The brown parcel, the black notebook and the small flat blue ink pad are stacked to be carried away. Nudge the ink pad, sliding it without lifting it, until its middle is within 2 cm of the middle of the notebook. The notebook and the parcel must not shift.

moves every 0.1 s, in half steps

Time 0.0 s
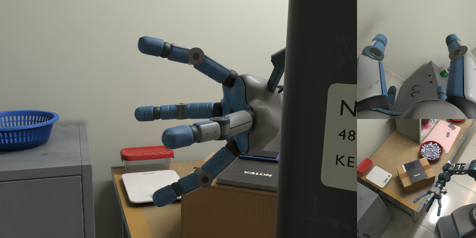C512 R490529365404507474475506597160t500407658i593500658m500593658r407500658e585489348

hold
R504500506498502499500
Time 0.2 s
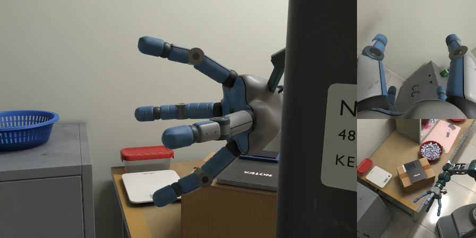C512 R490529365404507474475506597160t500407658i593500658m500593658r407500658e585489348

R510500516496506498500
R522500536496514496500
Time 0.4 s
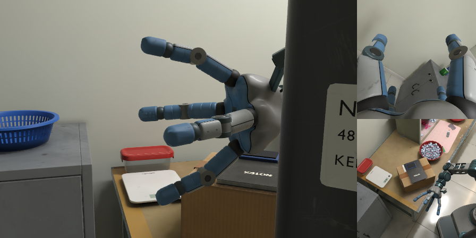C512 R491529368403508477478508597160t500407658i593500658m500593658r407500658e585488347

R535498555492522494500
R547498572488528492500
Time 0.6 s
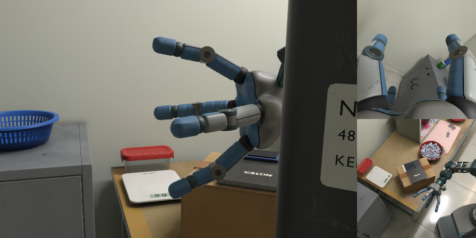C512 R495528375402510486487512598160t500407658i593500658m500593658r407500658e588487346

R552498579485530490500
R553500582486532488500
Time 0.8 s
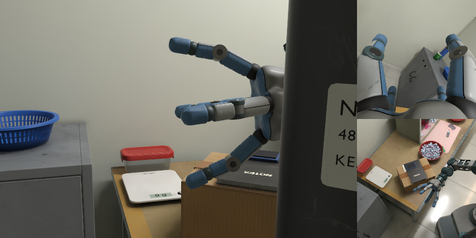C512 R501528384401513496498518598160t500407658i593500658m500593658r407500658e591486345

R553498582486534488500
R555498583487534489500
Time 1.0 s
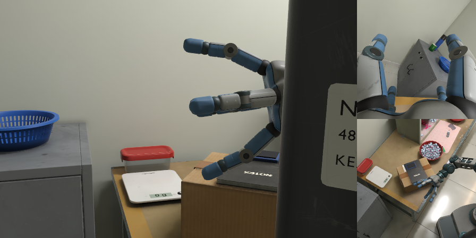C512 R506528393402517507511523597160t500407658i593500658m500593658r407500658e594484343

R554498585487534489500
R554498585487534489500
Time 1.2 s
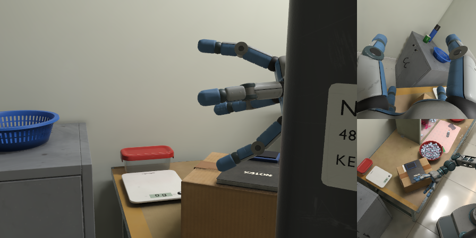C512 R512528402404521518523527594160t500407658i593500658m500593658r407500658e596483342

R553496582485534490500
R553496582485532490500
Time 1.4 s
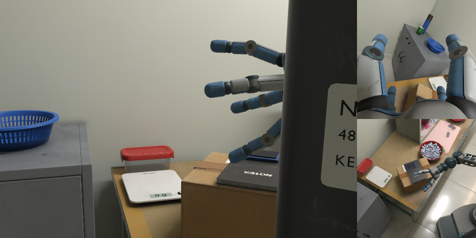C512 R518528411407526528535531588160t500407658i593500658m500593658r407500658e598481340

R553498582486532488500e507494490
R552498584487534489500e504496491
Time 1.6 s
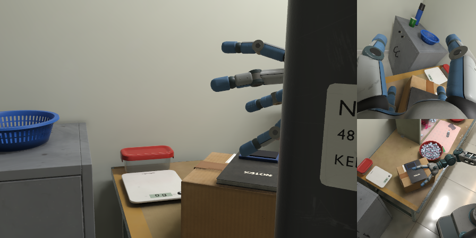C512 R523528420412532536546534582160t500407658i593500658m500593658r407500658e599481340

R553498582487534489500e501494494
R552498584487534489500e496494503
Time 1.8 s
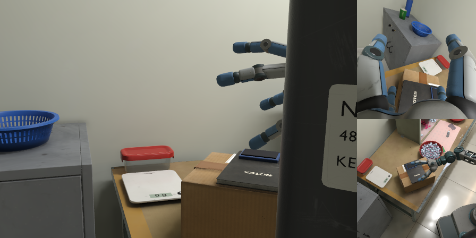C512 R529528429419537545557536574160t500407658i593500658m500593658r407500658e599481340

R549500585486534488500e493496510
R549500585486534488500
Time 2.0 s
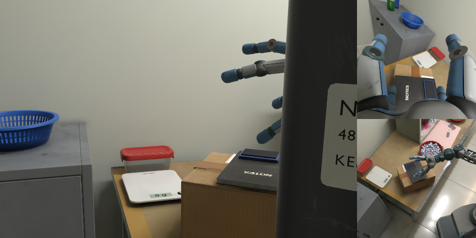C512 R534528438426542552567537565160t500407658i593500658m500593658r407500658e598480341

R549500585486534488500
R549502585487534489500
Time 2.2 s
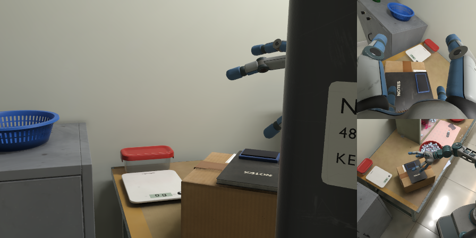C512 R540528447434548558575537554160t500407658i593500658m500593658r407500658e597480344

R549504587487532489500
R546506587486532488500
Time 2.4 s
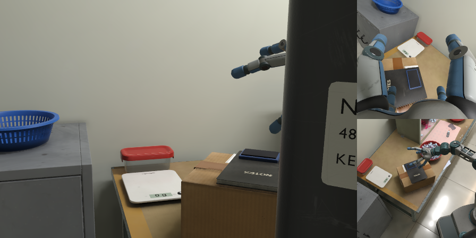C512 R544529454441552562580537546160t500407658i593500658m500593658r407500658e596481347

R543508588486534488500
R538512586487532489500
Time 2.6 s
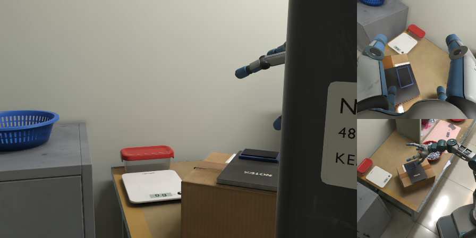C512 R550530466453559566588536531160t500407658i593500658m500593658r407500658e593483353

R532514580488530488500
R523516567491524491500
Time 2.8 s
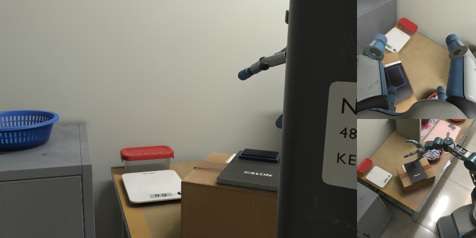C512 R553531472460563567591534523160t500407658i593500658m500593658r407500658e590485359

R509514545495518493500
R505510525497510496500
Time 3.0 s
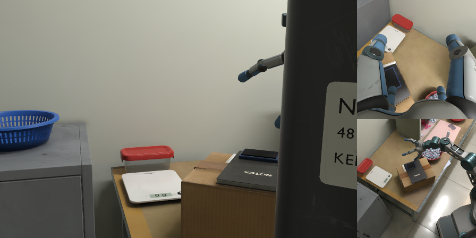C512 R555533478467565568593532515160t500407658i593500658m500593658r407500658e587487363

hold
hold
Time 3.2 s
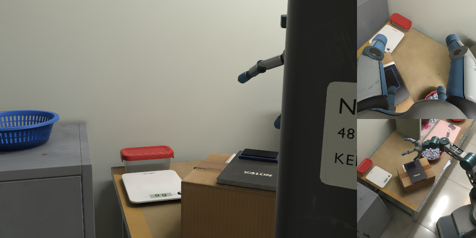C512 R555534479467566568594532514160t500407658i593500658m500593658r407500658e587487364

hold
hold
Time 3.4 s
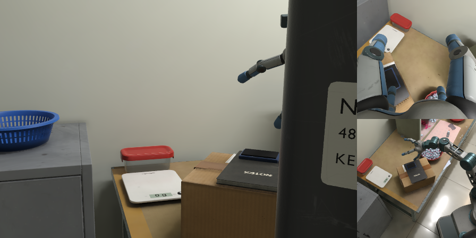C512 R555534479467566568594532514160t500407658i593500658m500593658r407500658e587487364

R499500502
R496502507
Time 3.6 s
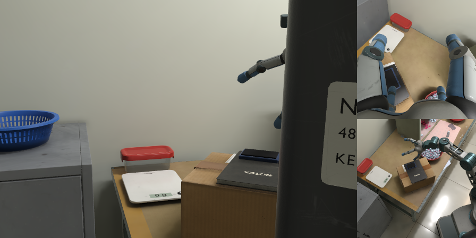C512 R555534479467566568594532514160t500407658i593500658m500593658r407500658e587487364

R492504516
R486512533
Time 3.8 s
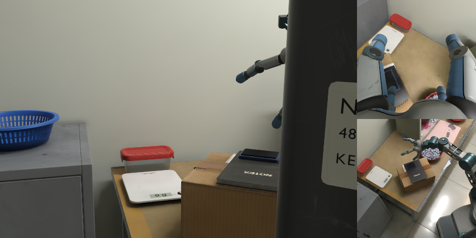C512 R554534481467566568594532514160t500407658i593500658m500593658r407500658e586488366

R480518546
R476526553
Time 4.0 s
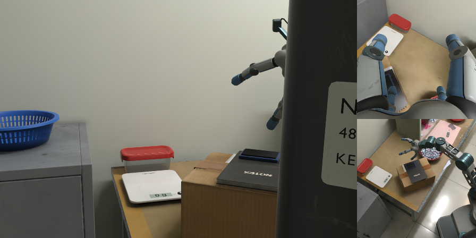C512 R552536485467566568594532514160t500407658i593500658m500593658r407500658e584491370

R475530555
R480536546
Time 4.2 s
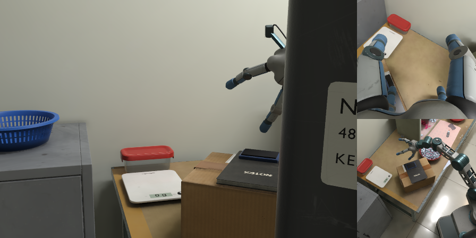C512 R549539491467566567594532514160t500407658i593500658m500593658r407500658e581496376

R484538537
R492538521e493528519
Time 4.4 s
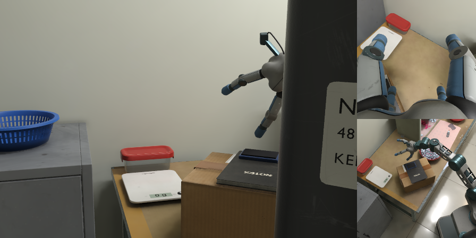C512 R547544495467566568594532514160t500407658i593500658m500593658r407500658e579500380

R496536507e500516504
R499530493e504502491
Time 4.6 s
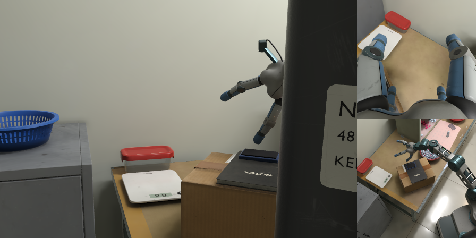C512 R547548496467566568594532515160t500407658i593500658m500593658r407500658e579502381

R499520484
R500510478
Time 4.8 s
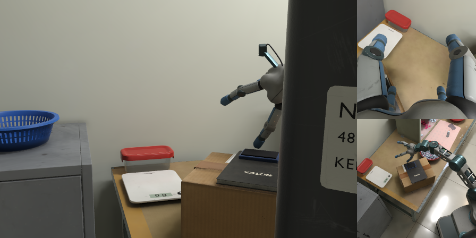C512 R547550494467565568594532514160t500407658i593500658m500593658r407500658e580501380

R499502475
R498500472
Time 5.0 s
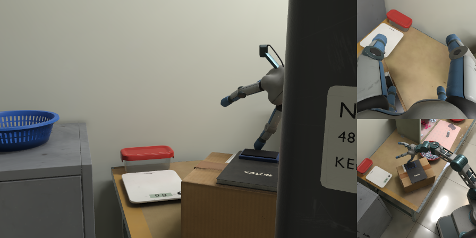C512 R547550491467565568594532514160t500407658i593500658m500593658r407500658e580499377

R500500473
R498500472
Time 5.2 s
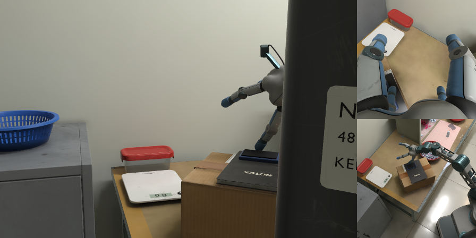C512 R547550488467565568594532514160t500407658i593500658m500593658r407500658e581497375

R498500472
R498500472
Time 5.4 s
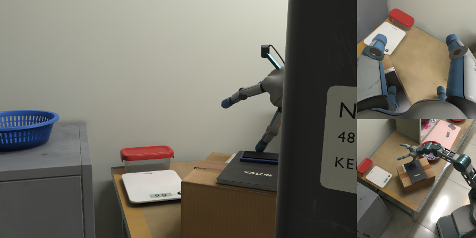C512 R547550485467565568594532514160t500407658i593500658m500593658r407500658e581495372

R498500472
R498500472
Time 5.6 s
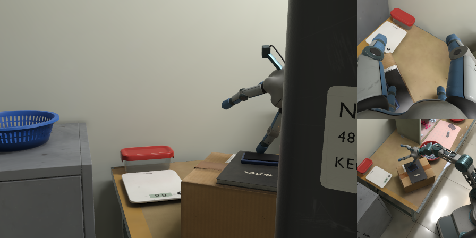C512 R546550482467565568594532514160t500407658i593500658m500593658r407500658e582493370

R498500472
R501500471
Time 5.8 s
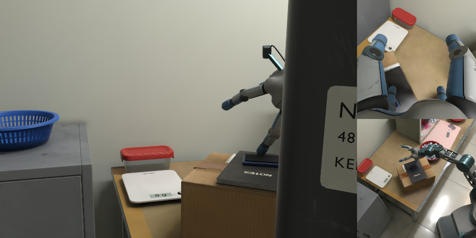C512 R546550480467565568594532514160t500407658i593500658m500593658r407500658e582492367

R499500470
R497500474
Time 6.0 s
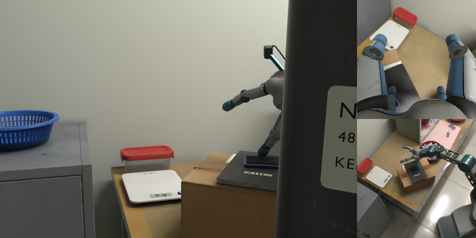C512 R546550476467565568594532514160t500407658i593500658m500593658r407500658e583490365

R498500481
R499500488
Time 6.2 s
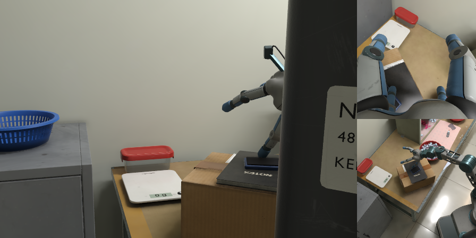C512 R546550475467565568594532514160t500407658i593500658m500593658r407500658e583489363

hold
hold
hold
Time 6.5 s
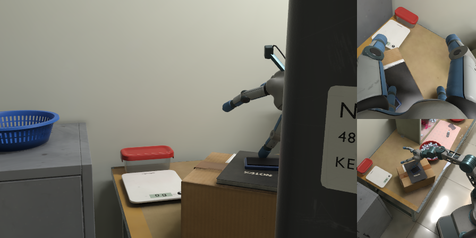C512 R546550474467565568594532514160t500407658i593500658m500593658r407500658e583488362

R502488505
R504472506
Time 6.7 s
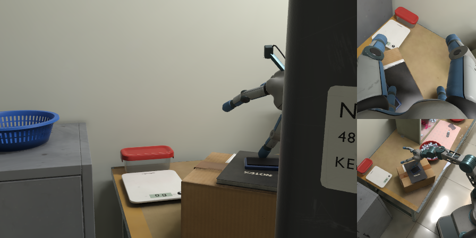C512 R546549475467565568594532514160t500407658i593500658m500593658r407500658e583488363

R507450499
R513432487
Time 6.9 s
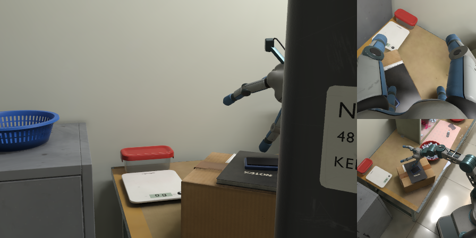C512 R546546475467566568594532514160t500407658i593500658m500593658r407500658e584487362

R519420471
R523420458
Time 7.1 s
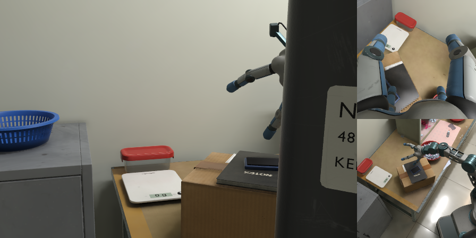C512 R549536472467565568594532514160t500407658i593500658m500593658r407500658e585484358

R525426450
R524434447
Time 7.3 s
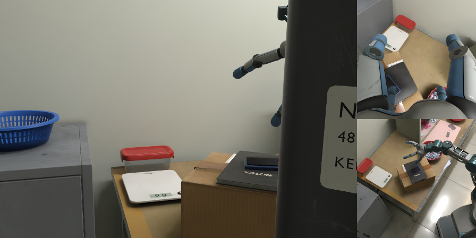C512 R551528467467565568594532514160t500407658i593500658m500593658r407500658e587481352

R519452458
R514472471
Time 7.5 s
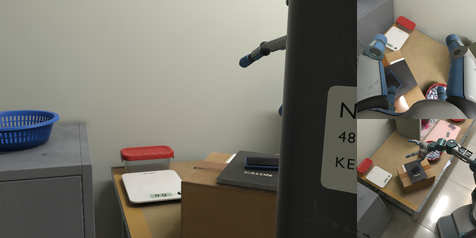C512 R553523463467565568594532514160t500407658i593500658m500593658r407500658e589478347

R504490487
R502496496
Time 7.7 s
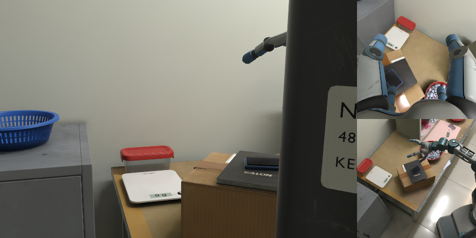C512 R554521461467565568594532514160t500407658i593500658m500593658r407500658e589478346

R500500500
hold
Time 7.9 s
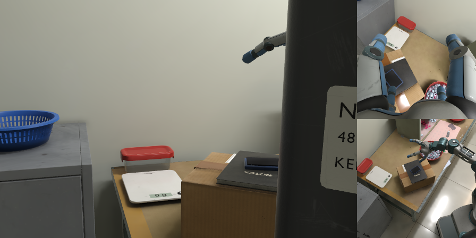C512 R554521461467565568594532514160t500407658i593500658m500593658r407500658e589478346

hold
hold
